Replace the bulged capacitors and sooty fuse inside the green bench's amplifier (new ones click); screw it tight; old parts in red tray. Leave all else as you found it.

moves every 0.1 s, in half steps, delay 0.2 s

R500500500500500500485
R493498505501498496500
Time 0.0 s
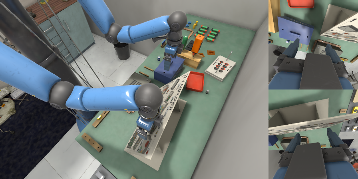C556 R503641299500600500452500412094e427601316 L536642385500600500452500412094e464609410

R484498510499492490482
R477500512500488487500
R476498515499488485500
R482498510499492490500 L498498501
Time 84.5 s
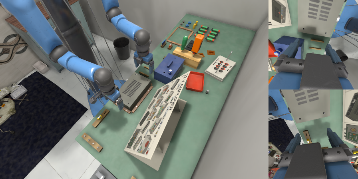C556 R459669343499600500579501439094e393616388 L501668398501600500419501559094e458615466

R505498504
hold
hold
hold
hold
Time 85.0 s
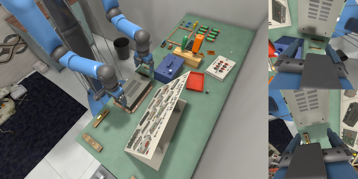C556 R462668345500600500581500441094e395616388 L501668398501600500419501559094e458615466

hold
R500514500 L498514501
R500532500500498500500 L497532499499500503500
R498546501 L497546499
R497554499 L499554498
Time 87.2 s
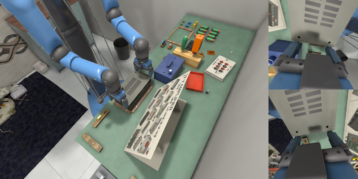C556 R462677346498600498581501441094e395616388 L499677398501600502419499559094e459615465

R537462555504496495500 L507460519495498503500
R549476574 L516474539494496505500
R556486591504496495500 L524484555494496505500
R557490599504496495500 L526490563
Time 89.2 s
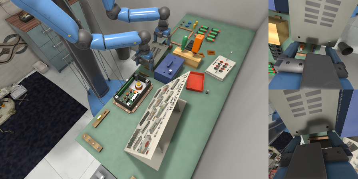C556 R502682415497600498584501446094e426607401 L537680469501600502416500554094e456616479

R515534520 L485546483
R515522520 L485532483
R517510520 L487522484
R517504520
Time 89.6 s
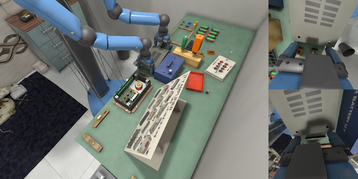C556 R502693416497600498584502446094e431604402 L537692469501600502416500554094e459616479

L487508484496498505500
hold
hold
R512500514504498498500 L489504488497498504500
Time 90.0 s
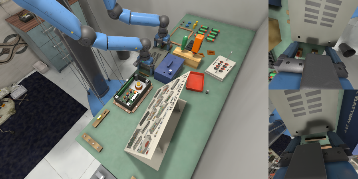C556 R502694416499600498584500446094e432604402 L537693470502600502416500554094e459616479

R507500510502498499500 L493502490
R503500505500498500500 L495500496499500503500
R501498502 L498500501
R498496496502498499500 L502498504
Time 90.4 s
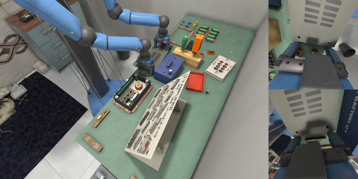C556 R502694416499600498584500446094e431604402 L537693470501600502416500554094e459616479

R495494494504498498500 L504496507496500502500
L503496505496500502500
hold
R502498499
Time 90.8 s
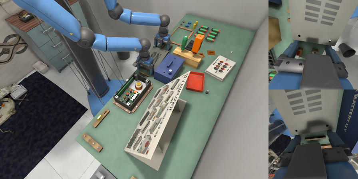C556 R502693415499600500585500447094e429605401 L537693471500600500416500554094e460616479

hold
hold
hold
R498486501 L498484501
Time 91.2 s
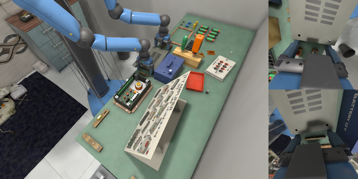C556 R502693415499600500585500447094e429605401 L537693471500600500416500554094e460616479

R498468501 L498466501
R497446499 L499446498
R494432496500500500488 L496432493498500501486
R481430485503500496500 L484440468496500505500
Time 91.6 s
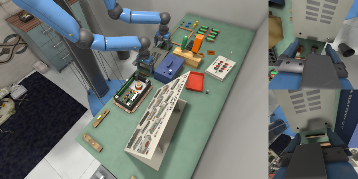C556 R502688415500600500585500447094e427606401 L537688471500600500416500554094e459616479

R460438471503500492469 L471460439490500507468
R441446456503500489500 L461476415487502509500
R431452445503500489460 L454482402485502510461
R429460435504500491466 L452484399485502510500
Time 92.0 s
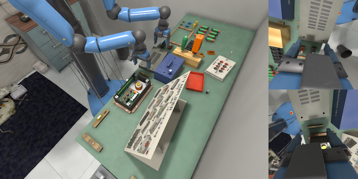C556 R496674411504600501585497447082e417611398 L533677461497600495416500554075e457616479

R433466431504500494460 L452484399485502510472
R438472424502502495472 L452484399485502510500
R444478417501502497482 L452482399485502510480
R452488410500502500500 L454482398483502511500
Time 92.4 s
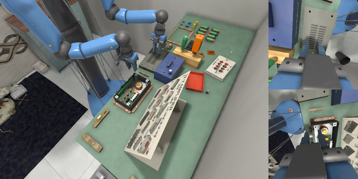C556 R481665397511599505584493446025e398616393 L523673439489598485417500556025e455616478

R459500407499504503500 L454484398483502511489
R470518403496504506500 L454486398485502510500
R485530402496504509500 L452486399485502510500
R501542410495504512500 L452488399485500510500
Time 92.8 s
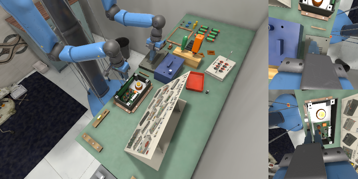C556 R471663377511599505583494444014e388616393 L512669418482595475418500557000e456616476

R512548422494504514500 L454490398485500510500
R515540445495504512500 L454494398486502512500
R511526469496504506500 L454498398483502511500
R506512486497502504500 L452502399483500511500
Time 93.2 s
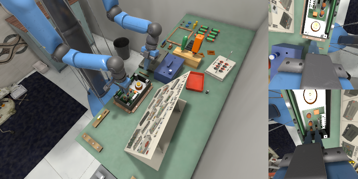C556 R472672359502600502582499442014e395616389 L502667395475590465419499558000e458616472

L452506399483500511500
L454512402485500510500
R498500501 L459518411487500509500
L471516434488500506500
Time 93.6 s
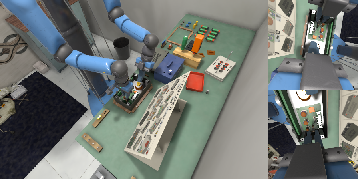C556 R473674356500600500581500441014e400615387 L491668373467583456419499559000e462614464

L483510459491500505500
R500500500 L493506481
L497502495
hold
